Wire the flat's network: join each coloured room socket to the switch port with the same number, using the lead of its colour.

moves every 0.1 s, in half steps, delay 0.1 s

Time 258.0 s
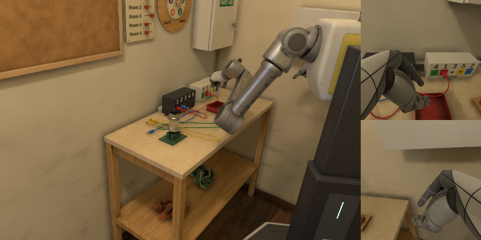C526 R670607632451576542566500576010t516532634i517569636m506547580r489543572e736625558 L565629633533578554585500447012t515469634i516429636m507453580r489457571e555621508

L483542445500538500500
L482542443502538499500
L482542443502538499500
L482542443502538499500
L480542445502538499500
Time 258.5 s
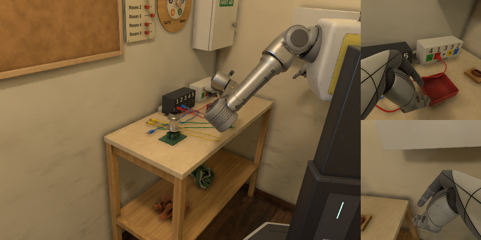C526 R671607632451576542566500576010t516532634i517569636m506547580r489543572e736625558 L561640619549577540563500422012t515469634i516429636m507453580r489457571e541604489

L480544445500538500500
L483542448500538500500
L487542450499538498500
L492542453499536498500
L494540459500534500500
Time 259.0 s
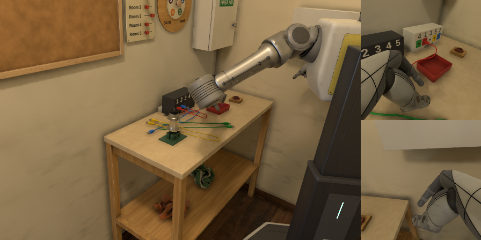C526 R671607632451576542566500576010t516532634i517569636m506547580r489543572e737625558 L557652605560577522534500406012t515469634i516429636m507453580r489457571e523576492

L498532471500530500500
L501522482500524500500
L503510490
hold
L502498496500502500500
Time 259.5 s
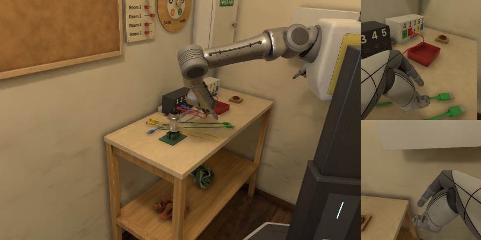C526 R670607633451577542566500575010t516532634i517569636m506547580r489543572e737625558 L557658600564577510515500401012t515469634i516429636m507453580r489457571e516563505

hold
L502498499
hold
hold
L524504502500506500500
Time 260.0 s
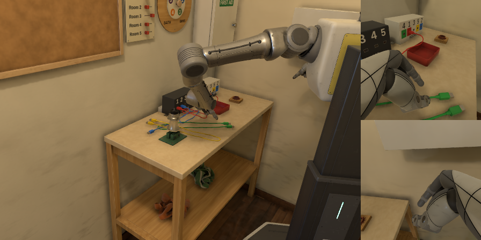C526 R671607633451577542566500576010t516532634i517569636m506547580r489543572e737625558 L557658600564576510514500401012t515469634i516429636m507453580r489457571e515562506

L545510503498510501500
L557518509498514501500
L558524506500514500500
L546528505500512500500
L534528502500508500500
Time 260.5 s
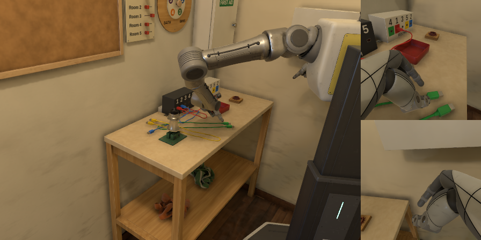C526 R671607633451577542566500575010t516532634i517569636m506547580r489543572e736625558 L568663601564577503505500400012t515469634i516429636m507453580r489457571e516568512

L518524501500506500500
L510520500
L504510499
hold
hold
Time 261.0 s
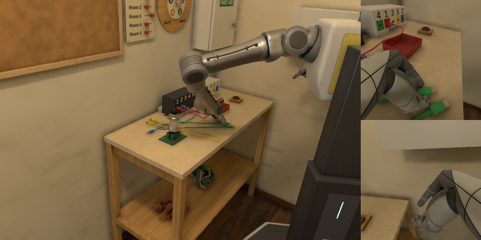C526 R671607632451576542566500576010t516532634i517569636m506547580r489543572e736625558 L572668601564576500501500400011t515469634i516429636m507453580r489457571e517571516

hold
Lt500499500i500503500
L500498497t500496499i500505499
Lt501483495i502517494m500500498r500499498
Lt503469488i505529487m500500496r500500497
Lt504463482i507534481r500500497
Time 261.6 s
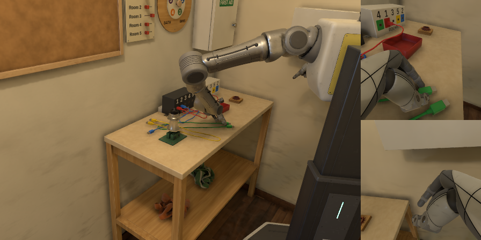C526 R671607633451577542566500575010t516532634i517569636m506547580r489543572e737625558 L571668601564577500501499400001t517462633i518437634m507453578r489456569e517571516

L503496498t503470486i505528486m500500497r500500497
Lt503471486i504529485m500500497r500500497
Lt503470486i505530485m500500497r500500497
Lt503470486m500500497r500500497
Lt503470486m500500497r500499497
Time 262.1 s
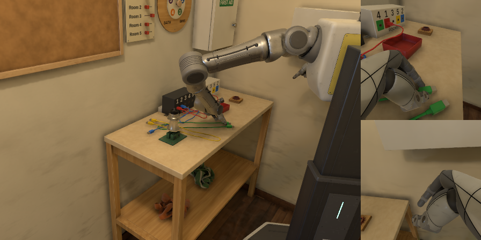C526 R671607633451576542566500576010t516532634i517569636m506547580r489543572e736625558 L572668601564577501501500400000t517461633i517437634m507453573r490456564e517571515

Lt503470486m500500497r500499497
L502494499500498500500t503469485i506531484m500500497r500499497
L502478499500490500500t504467483i507533482m500500497
L502460499500480500500t504467483m500499498r500499498
L500450500500470500500t504467483m500499498r499498499
L494450502501464502500t504467484m500499499
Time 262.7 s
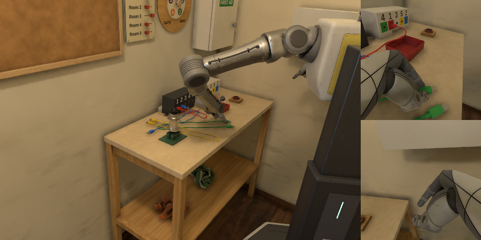C526 R670607633451577542566500576010t516532634i517569636m506547580r489543572e737625558 L571663602564577506511499401000t517461632i517437634m507452569r489455561e521578501

L489458506501460502500t504467484
L487468510500458500500t504467484e584596418
L488476514502458499500t504467483e589594439
L488480514503458500500t504467483e593592457
L488482514501458502500t504467483
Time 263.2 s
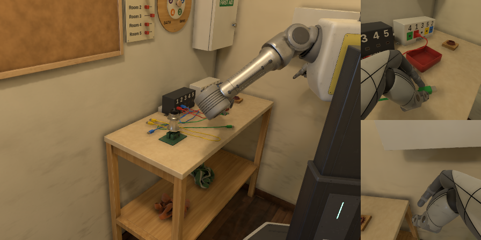C526 R671607633451576542566500576010t516532634i517569636m506547580r489543572e737625558 L568655605558577528544499410001t517461632i517437634m507452568r488453560e541600481

L490486513500458500500t504467484
L489488516500458500500t504467484
L491492517501458502500t504467484
L492494519501458502500t504467484
L492496519500460500500t504467484
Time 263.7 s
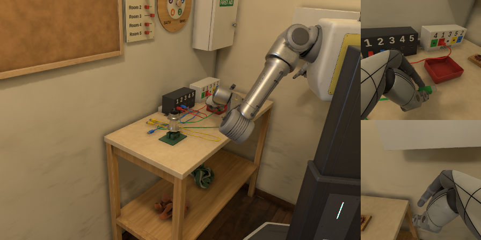C526 R671607633451577542566500576010t516532634i517569636m506547580r489543572e736625558 L563652610543577547574500432001t517461632i517437634m507452568r488453560e566620481

L490496520500460500500t504467484
L491498522501460502500t504467484
L491500522501458502500t503467484e583546552
L491500522501458502500t503467484e552532551
L490500523500458500500t503467484e523520550
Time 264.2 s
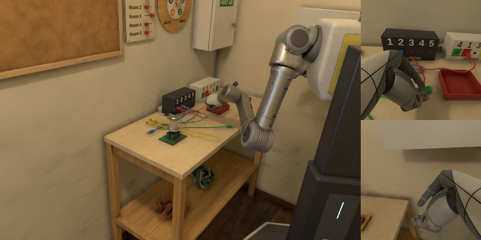C526 R671607633451577542566500575010t516532634i517569636m506547580r489543572e736625558 L558652615524577559593499463001t517461632i517437634m507452568r488453560e586632491

L491500524501460502500t503467484e506514551
L488502524501460502500t503467484e496510554
L487502523501460502500t503467484e491510557
L487500523500460500500t503467484e499512564
L485502524500460500500t503467484e499510568
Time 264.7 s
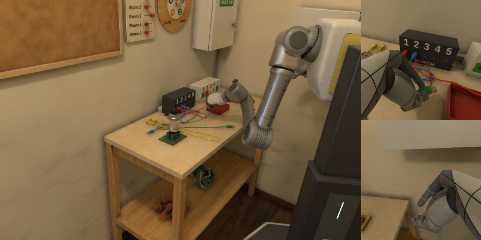C526 R671607633451577542566500575010t516532634i517569636m506547580r489543572e736625558 L554653621501577564600500498001t517461632i517437634m507452568r488453560e586635504

L485502524500460500500t503467484e510510573
L483502523498458501500t503467484e506506576
L483502523498458501500t503467484e502504579
L481502525500460500500t503467484e509502581
L479504526500460500500t503467484e522502584
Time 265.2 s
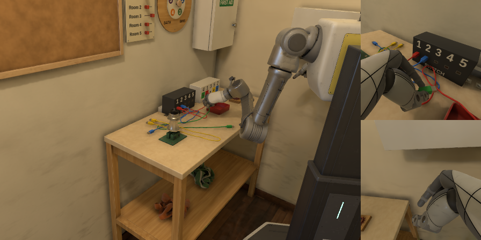C526 R671607633451577542566500575010t516532634i517569636m506547580r489543572e736625558 L548654627478577560594500534001t517461632i517437634m507452568r488453560e588636522

L481504527500460500500t503467484i507534482e527498588
L479504529498458501500t503467484e524492590
L475504529498458501500t503467484
L470506530500460500500t503467483
L469506532500462500500t503467483
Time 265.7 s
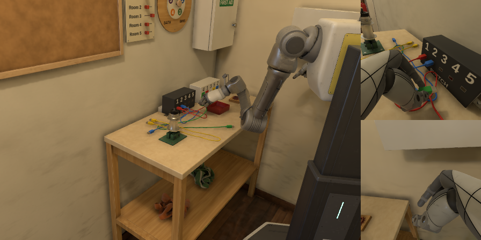C526 R671607633451577542566500575010t516532634i517569636m506547580r489543572e736625558 L541656634458577548576500565001t517461633i517437634m507452568r488453560e593634545

L469506529500466500500t503467483
L472504526500474500500t503467483
L484502515500486500500t503467483
L494498502500494500500t503467483i507534481
Lt503467484
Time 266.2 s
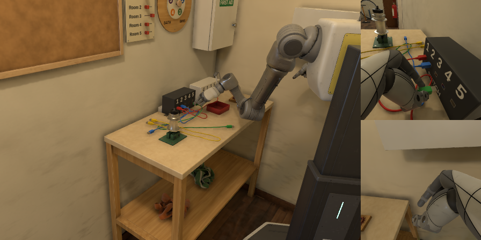C526 R670607633451577542566500575010t516532634i517569636m506547580r489543572e736625558 L534658640449577538560500580001t517461632i517437634m507452568r488453560e594629558

Lt503467484
Lt503467484
L500498500t503467483
L492498509501496502500t503467483
L484498515501492502500t503467483
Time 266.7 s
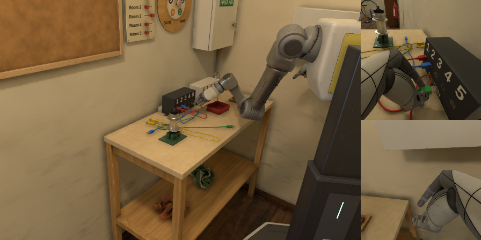C526 R671607633451576542566500575010t516532634i517569636m506547580r489543572e736625558 L533658641448577537559500581001t517461632i517437634m507452568r488453560e593629559

L484498512t503467484
L489498506t503467484
L494496505t503467484
L494496505t503467484
Lt503467484
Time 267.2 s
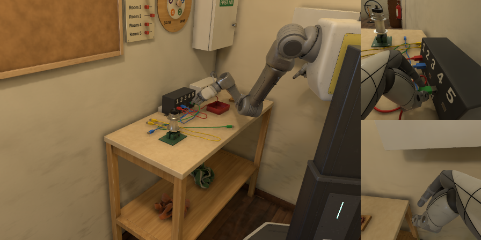C526 R671607632451576542566500576010t516532634i517569636m506547580r489543572e736625558 L529658643447577536556500583001t517461632i517437634m507452568r488453560e592627563

Lt503467484
Lt503467484
Lt503467484
L498498501t503467484
L495498504t503467484
L491498504t503467484
L489498506t503467484
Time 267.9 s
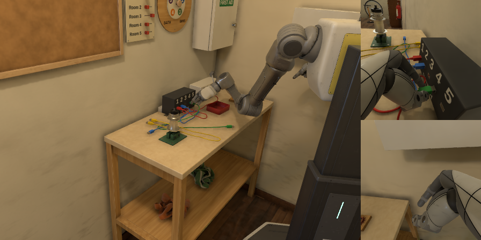C526 R671607632451576542566500576010t516532634i517569636m506547580r489543572e736625558 L529658644447577536556500583001t517461632i517437634m507452568r488453560e591626564

L489498506t503467484
L487498510t503467484
L486498511t503467484
L484500512t503467484
L484500512t503467484
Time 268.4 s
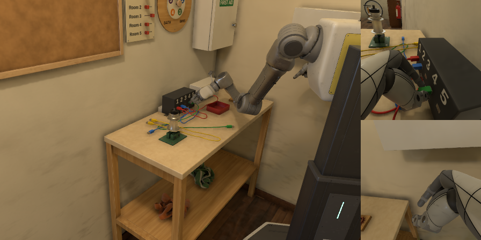C526 R671607632451576542566500576010t516532634i517569636m506547580r489543572e736625558 L527658645447577536556501583000t517461632i517437634m507452568r488453560e591625566

Lt504467483i507533482
L486498511t504467483
Lt504467483
Lt504467483
L486498508t503470485i506531484
L495498504t502477490i505524489
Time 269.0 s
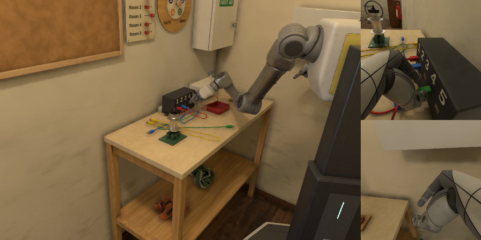C526 R671607632451576542566500576010t516532634i517569636m506547580r489543572e736625558 L527658645447577535556501583000t517461632i517436634m507452568r488453560e590625566

L502496499t501483494i503518493
L505496496t501487496i503514495
L505496496500500500500t500490497i502512496
L506496495t500491497i501509497
Lt500494498i500506498
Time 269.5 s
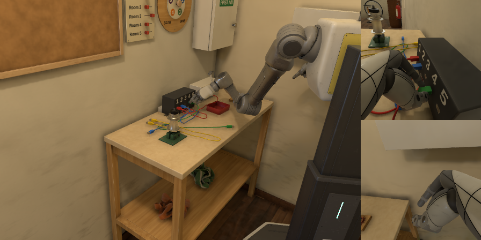C526 R670607633451577542566500576010t516532634i517569636m506547580r489543572e736625558 L527658645447577536556500583002t517462633i517436634m507452568r488453560e591626565

L508498497t500498499i501502499
Lt500499500i501500500
L506496495t500501500
Li500501500
Lt500501500i500500499
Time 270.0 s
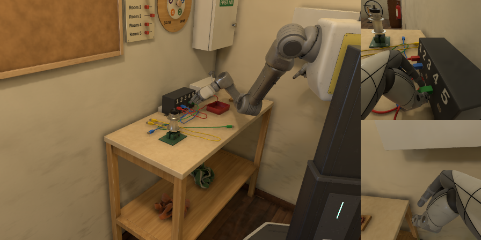C526 R671607632451576542566500575010t516532634i517569636m506547580r489543572e736625558 L528658644447577536556500583004t516463633i518433635m507452568r488453560e591626565

Lt500501500
L503494498500502500500t500502500i500500499
L510474490500508500500
L518450481500516500500t500501500e490516464
L524434469500528500500t500502500i500499500m500500502r500501502
L525432463499536498500t499503501i499498501m500501506r500502505
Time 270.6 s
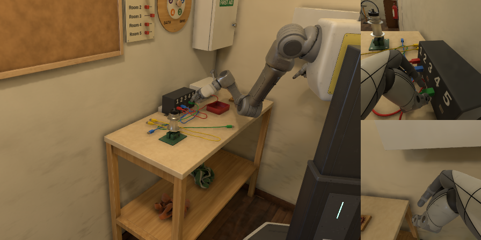C526 R671607633451577542566500576010t516532634i517569636m506547580r489543572e736625558 L531651643450577540563500578006t516465633i518433634m507452568r488453560e590629557

L525442461497538500500r500501506
L524454462497538500500i499498501m500503505r501501506
L522464463498540501500t500501501m500502505r501501505
L521470461500540500500t500501500r501502505e473510425
L520474460499538498500r500501503e470506425
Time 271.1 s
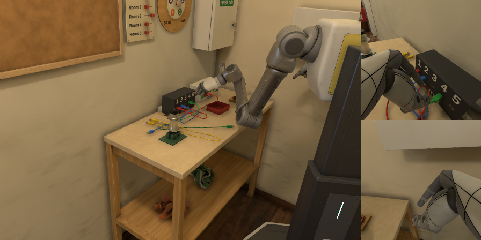C526 R671607633451576542566500576010t516532634i517569636m506547580r489543572e736625558 L537639634467578553585501552010t515468634i517430635m507455576r489456569e585634538

L518478461499538498500m500499502
L516482462499540498500
L518486464497540500500
L518490464498540501500m500499502
L516492462500538500500e462486421
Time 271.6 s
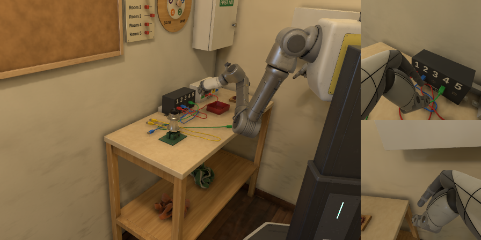C526 R671607632451576542566500576010t516532634i517569636m506547580r489543572e736625558 L542635625487579559598501520011t515469634i517430635m507454578r489457571e578634519

L516494462499538498500
L515496463497540500500
L513498465497540500500
L515498463500540500500e455464421
L515500463500540500500e453458422
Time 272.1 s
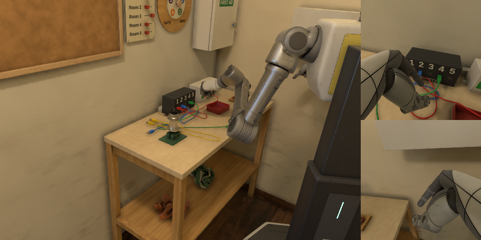C526 R671607632451576542566500576010t516532634i517569636m506547580r489543572e736625558 L547634616508581559599501485011t515469634i517430635m507453580r489457571e568627499

L515500463498540501500e451452426
L513502465497538500500e453446432
L514504466499538498500e451442436
L513506467500540500500
L514506466498540501500
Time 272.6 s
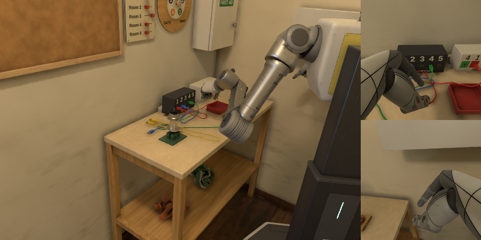C526 R671607632451576542566500576010t516532634i517569636m506547580r489543572e736625558 L551636607527581551588501453011t515469634i517430635m507453580r489457571e556614481

L514508466498540501500
L516510468498538501500
L514514469498538501500
L515516471498540501500
L514520472498540501500
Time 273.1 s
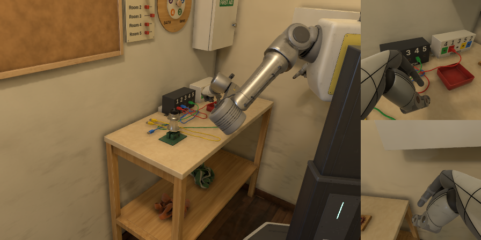C526 R671607632451576542566500576010t516532634i517569636m506547580r489543572e736625558 L556639599542583538567501425011t515469634i517430635m507453580r489457571e543596472

L515524473498540501500
L515528473500540500500
L516534475500540500500
L516544478498538501500
L517552482498536501500
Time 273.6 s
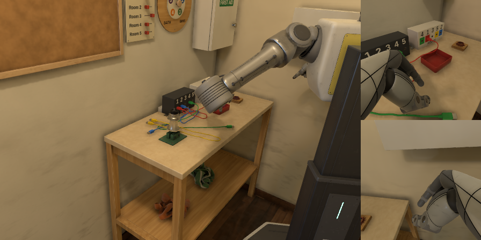C526 R671607632451576542566500576010t516532634i517569636m506547580r489543572e736625558 L560647592551583521536501407011t515469634i517430635m507453580r489457571e529577476

L513556487498532501500
L510552493500524503500
L505532496500514503500
hold
L502500496500500500500
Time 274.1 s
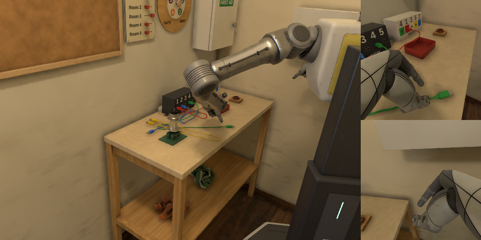C526 R670607633451577542566500576010t516532634i517569636m506547580r489543572e736625558 L562658590553584509516500401011t515469634i517430635m507453580r489457571e523571487

hold
hold
L520504503
L539512505
L552520505
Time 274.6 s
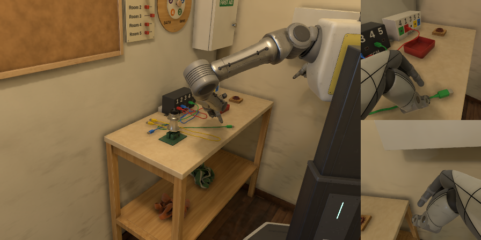C526 R670607633451577542566500576010t516532634i517569636m506547580r489543572e736625558 L565659590553584509516500401011t515469634i517430635m507453580r489457571e525576486

L552526505
L541528504
L527526502
L514524499
L507518500
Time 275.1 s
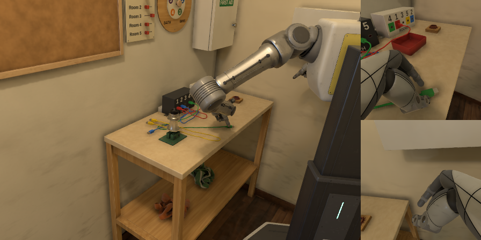C526 R671607633451577542566500575010t516532634i517569636m506547580r489543572e736625558 L574666592553584509516500401011t515469634i517430635m507453580r489457571e531588485

L503508500
L502502499
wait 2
L500498497t500498500i500502500
Lt500496499i500504499
Lt501484495i502516495m500500498r500500498
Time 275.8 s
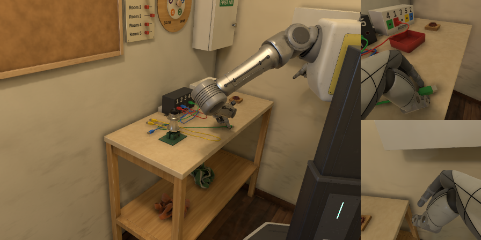C526 R671607633451577542566500576010t516532634i517569636m506547580r489543572e736625558 L575668592553584509516500401009t516467634i517431635m507453580r489457571e531589485

Lt503470489i505529488m500500496r500500497
Lt504465483i507533482r500500497
Lt504466484m500500496r500500497
Lt504466484i507532483m500500497r500500497
Lt504467484i507533483m500500497r500500497
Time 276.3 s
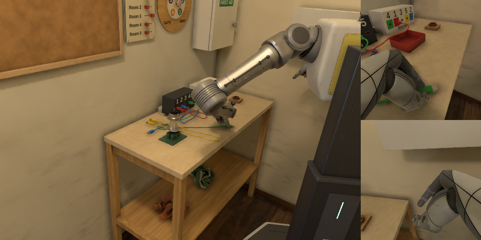C526 R671607633451576542566500576010t516532634i517569636m506547580r489543572e736625558 L575668592553584509516500401000t517461632i517437633m507453575r489456567e531589485

Lt504466483m500500497r500500497
Lt503468484i506531483m500500497r500499497
L503492498t503468484i506531483m500500497r500499497
L502470499500494500500t504467483i507533482m500500497
L501444502500486500500t503467483m500499497r500499498
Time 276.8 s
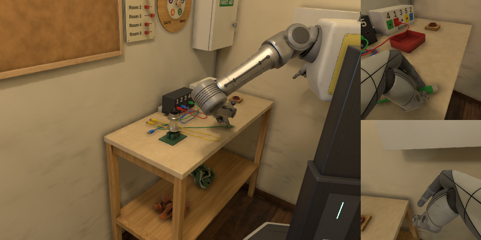C526 R670607633451577542566500576010t516532634i517569636m506547580r489543572e736625558 L575666592553584510518500402000t517461632i518437634m507453570r489455562e532589484

L502420509500476500500t503467484e524508462
L502408516500468500500t504467483m499499499r500499499e534524462
L503412523500464500500t504467483r500498499e547544472
L499428528500462500500t504467483m500499499e555562486
L498442534500460500500t504467483e558572506
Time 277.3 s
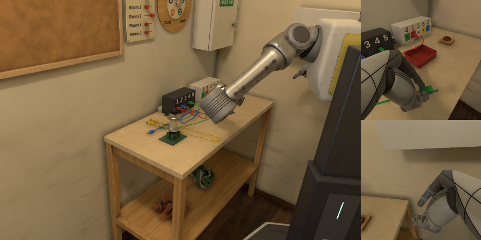C526 R671607632451576542566500576010t516532634i517569636m506547580r489543572e737625558 L574646597549584523543500410001t517461632i517437634m507452568r489453560e541596476

L499454538500460500500t504467483
L500462540501460502500t504467484
L502468542501460502500t504467484
L502474542500462500500t504467484
L501478544500462500500t504467483
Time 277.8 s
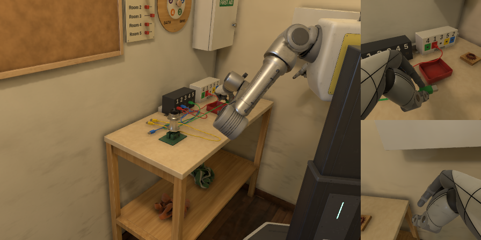C526 R671607633451577542566500575010t516532634i517569636m506547580r489543572e736625558 L573637608538584539572500430001t517461633i517437634m507451567r489453560e556615485

L500484546501460502500t504467483
L501488547501460502500t504467483
L502492549500460500500t503467484e552552588
L502494549500460500500t503467484
L503496550498462501500t503467484
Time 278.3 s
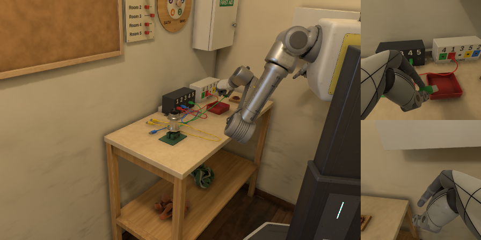C526 R671607633451577542566500575010t516532634i517569636m506547580r489543572e736625558 L571634620523584550591499459001t517461633i517437634m507451567r489453560e570629505

L502498552498462501500t503467483
L503500553501460502500t503467483
L502502552501460502500t503467484
L502502552500460503500t503467484e548508592
L500504553498462501500t503467484
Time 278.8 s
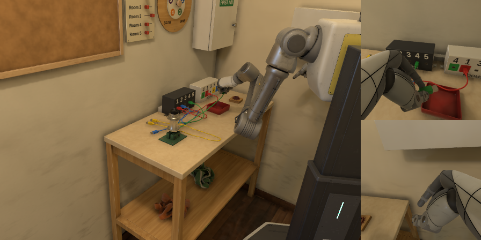C526 R671607633451577542566500575010t516532634i517569636m506547580r489543572e736625558 L570635634504584554600500493001t517461633i517437634m507451567r489453560e584635528

L500506553500462500500t503467483
L499506551500460500500t503467483
L499508551500460500500t503467483
L497510552500462500500t503467484
L495512552501462502500t503467484e530478585
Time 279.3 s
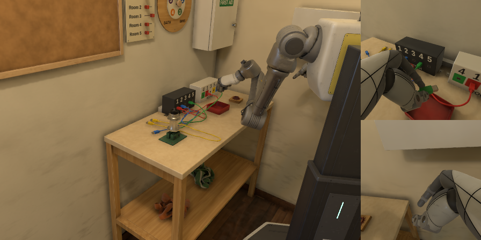C526 R671607633451577542566500575010t516532634i517569636m506547580r489543572e736625558 L568637648486584552596499527001t517461632i517437634m507451567r489453560e595633549

L493514550500460503500t503467483
L490516553500460500500t503467483
L490520553500462500500t503467483
L487526553500462500500t503467484
L486532551500462500500t503467484
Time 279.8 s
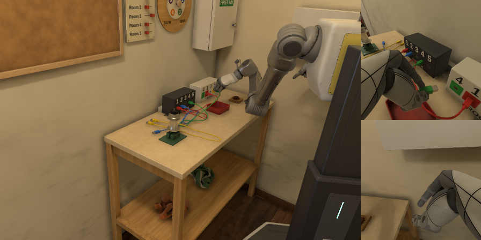C526 R671607633451577542566500575010t516532634i517569636m506547580r489543572e736625558 L565643661468584544581500558001t517461632i517437634m507451567r489453560e603625570

L480542553500462500500t503467483
L475550549500462500500t503467483
L475552539500470500500t503467483
L478546527502478499500t503467484
L486528511t503467484
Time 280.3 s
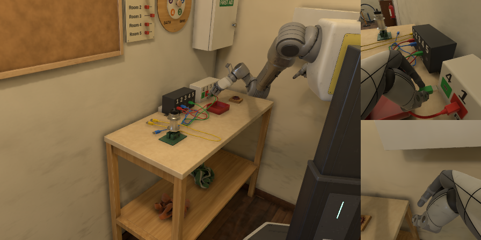C526 R671607633451577542566500575010t516532634i517569636m506547580r489543572e736625558 L558656673457584533561501579001t517461632i517437634m507451567r489453560e607609591

L494508502t503467483
L500498497500500500500t503467483
L502496496t503467483
Lt503467483
L502498499t503467483
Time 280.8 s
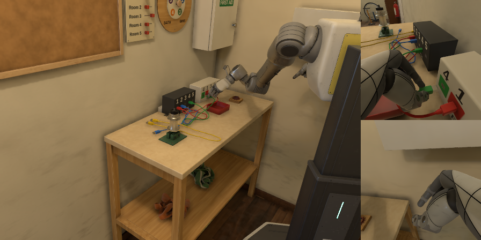C526 R671607632451576542566500576010t516532634i517569636m506547580r489543572e736625558 L557657673456584532559500580001t517461632i517437634m507451567r489453560e606608593

L494498505500496500500t503467483
L487496510501492502500t503467484
L486496508t503467484
L491496504t503467483
L491496502t503467483i507533481
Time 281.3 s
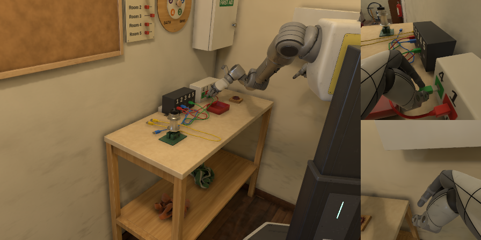C526 R671607633451577542566500575010t516532634i517569636m506547580r489543572e736625558 L555658675454584531557501582001t517461632i517437634m507451567r489453560e606603597

L494494502502498499500t503467483
L497496500t503467484
L499496498500500500500t503467484
Lt503467484
Lt503467484
